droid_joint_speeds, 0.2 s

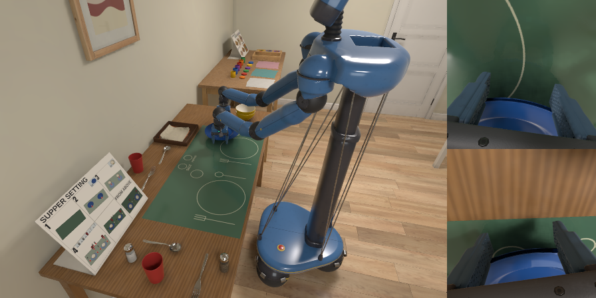R joints 24 40 52 9 -99 -123, 602 -407 805, -5 20 -98, -98 -18 1, 76. L joints -35 39 53 8 -85 -45, 558 -160 803, 3 -19 -98, 98 18 0, 76. Torso joints 643. Base. Camera 165 1221 1719, 22 -80 -56, -97 -26 -1

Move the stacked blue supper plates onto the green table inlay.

[0.00, 0.02, -0.04, 0.00, 0.02, 0.00, 0.19, 0.00, 0.01, -0.03, 0.00, 0.01, -0.01, 0.20, 0.000, -0.013, 0.022, 0.00]
